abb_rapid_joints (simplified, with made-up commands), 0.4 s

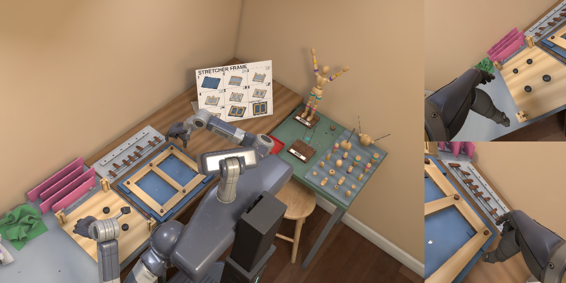R joints 69 66 -76 97 65 -68 3, 524 -291 63, 0 1 -100, 94 33 0, 55, tips 15 -1 125, 15 93 125, 6 44 74, -10 41 66, -21 40 59. L joints -99 -66 140 129 76 -112 27, 348 321 203, 0 0 -100, -100 0 0, 96, tips 15 12 123, 21 -106 124, 4 -106 125, -13 -107 122, -28 -104 102. Torso joints 501. Base. Camera -335 659 1571, 37 -54 -76, -76 -64 9
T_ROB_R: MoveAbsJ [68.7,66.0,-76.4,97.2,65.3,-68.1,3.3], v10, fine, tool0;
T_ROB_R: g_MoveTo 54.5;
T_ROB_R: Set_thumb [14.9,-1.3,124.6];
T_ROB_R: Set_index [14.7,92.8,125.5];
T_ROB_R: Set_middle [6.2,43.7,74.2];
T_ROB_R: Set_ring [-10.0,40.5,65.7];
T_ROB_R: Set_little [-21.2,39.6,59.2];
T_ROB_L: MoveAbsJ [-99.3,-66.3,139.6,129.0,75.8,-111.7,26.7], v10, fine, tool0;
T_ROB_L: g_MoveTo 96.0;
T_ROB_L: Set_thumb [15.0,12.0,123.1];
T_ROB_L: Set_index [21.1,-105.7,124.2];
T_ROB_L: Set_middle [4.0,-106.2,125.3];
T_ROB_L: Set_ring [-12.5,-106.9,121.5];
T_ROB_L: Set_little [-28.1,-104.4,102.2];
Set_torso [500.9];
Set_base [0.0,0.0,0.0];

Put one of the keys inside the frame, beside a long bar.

T_ROB_R: MoveAbsJ [60.7,66.2,-76.7,97.4,45.7,-74.5,39.5], v80, fine, tool0;
T_ROB_R: g_MoveTo 27.9;
T_ROB_R: Set_thumb [14.8,17.9,124.8];
T_ROB_R: Set_index [14.9,73.7,125.5];
T_ROB_R: Set_middle [6.2,43.7,74.1];
T_ROB_R: Set_ring [-10.0,40.5,65.8];
T_ROB_R: Set_little [-20.9,39.6,59.2];
T_ROB_L: MoveAbsJ [-99.4,-66.5,139.7,128.9,75.9,-111.7,26.7], v10, fine, tool0;
Set_base [0.0,-0.1,0.0];
